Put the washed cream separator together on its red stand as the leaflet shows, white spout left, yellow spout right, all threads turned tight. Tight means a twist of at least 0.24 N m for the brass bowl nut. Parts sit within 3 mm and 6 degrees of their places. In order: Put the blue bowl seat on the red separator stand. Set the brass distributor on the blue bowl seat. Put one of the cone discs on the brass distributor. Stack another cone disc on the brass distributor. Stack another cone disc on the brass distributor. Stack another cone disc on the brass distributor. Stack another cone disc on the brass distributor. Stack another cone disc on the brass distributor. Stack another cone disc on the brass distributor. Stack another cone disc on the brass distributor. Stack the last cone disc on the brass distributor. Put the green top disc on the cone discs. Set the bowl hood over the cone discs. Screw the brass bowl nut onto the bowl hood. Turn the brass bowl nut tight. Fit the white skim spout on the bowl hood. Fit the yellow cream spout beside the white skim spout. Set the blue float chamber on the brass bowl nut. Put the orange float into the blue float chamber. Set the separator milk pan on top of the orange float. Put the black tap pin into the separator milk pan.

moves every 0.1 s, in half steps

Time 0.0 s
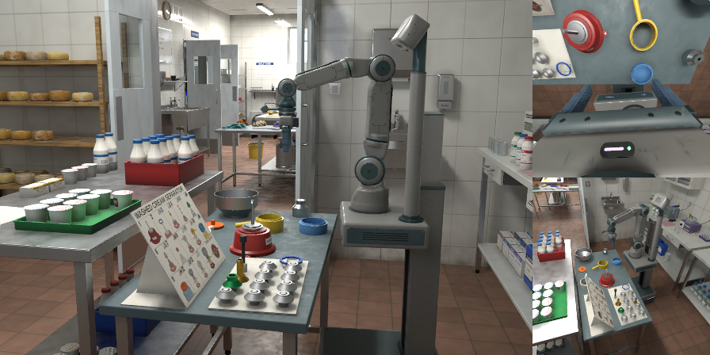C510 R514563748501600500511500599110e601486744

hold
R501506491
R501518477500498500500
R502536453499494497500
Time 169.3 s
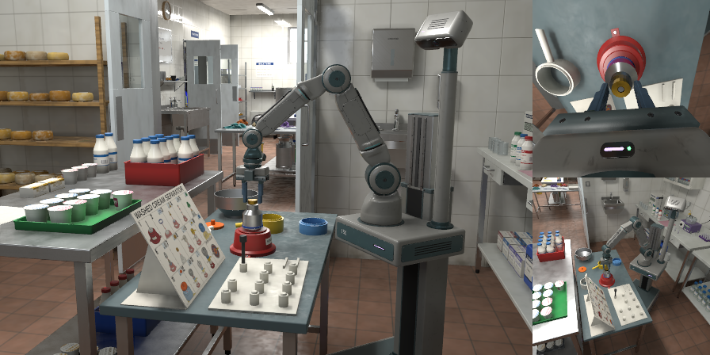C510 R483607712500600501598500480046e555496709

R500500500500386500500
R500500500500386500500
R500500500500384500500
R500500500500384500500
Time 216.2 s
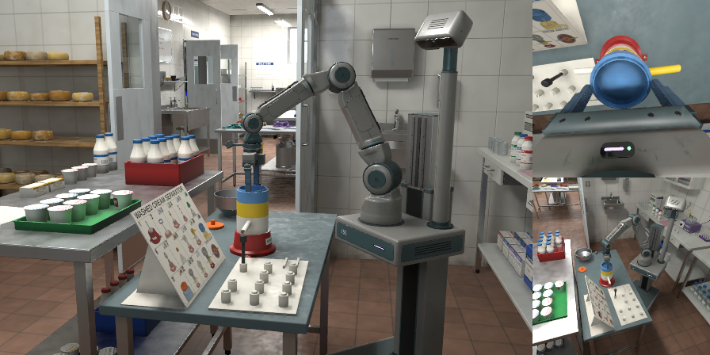C510 R482592712501600500520500598110e561495722

R484462528
R470470552e489510524
R454486577e472520539
R444498592e461530549
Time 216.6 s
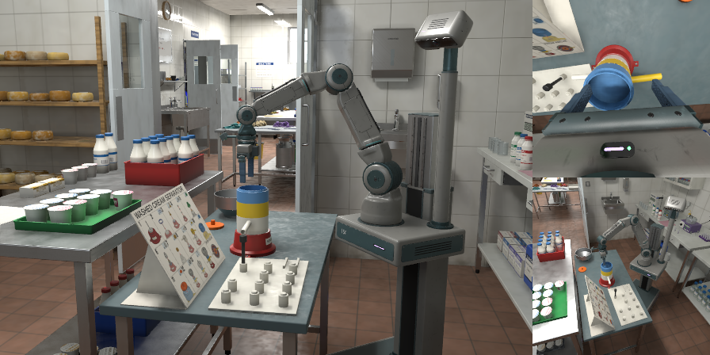C510 R476587723501600500520500598110e560497726

R442510599
R442516599
R442524599
R444532597
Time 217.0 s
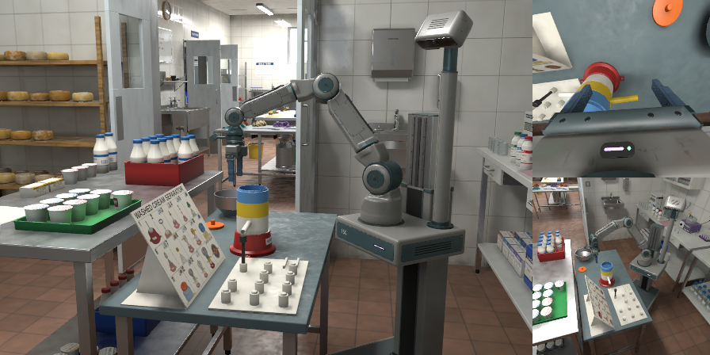C510 R465591743501600499520500598110e550505735

R445542595
R447548592e449564548
R447556587e449570548
R448560586e450576544
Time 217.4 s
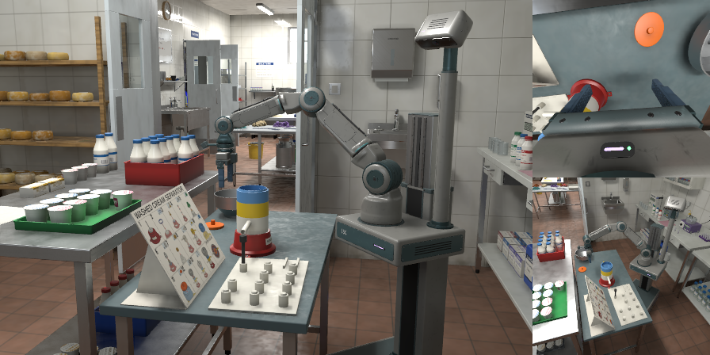C510 R456600760502600500520500598110e540517745

R451566582e450580536
R453568579e450586532
R454572577e451594528
R456576574e451602523
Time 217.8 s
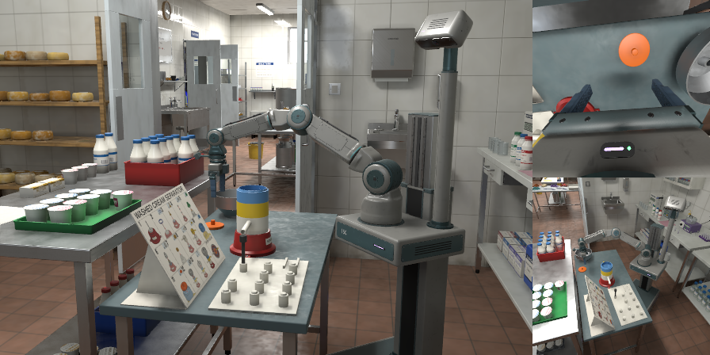C510 R447614776502600500520500598110e529535752

R459584566e455608518
R465586556
R476576537
R487560520
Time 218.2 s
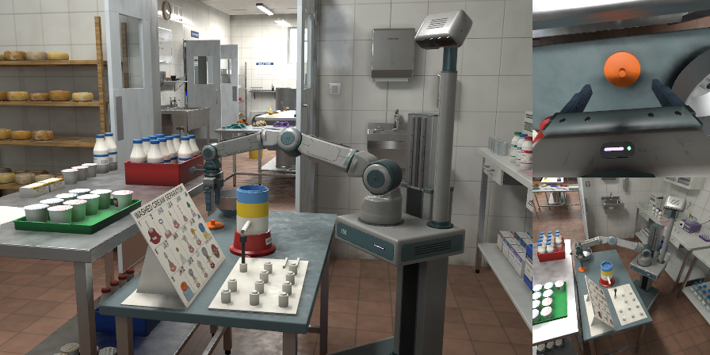C510 R441630787502600500520500598110e521556755

R496536507
R499520502
hold
hold
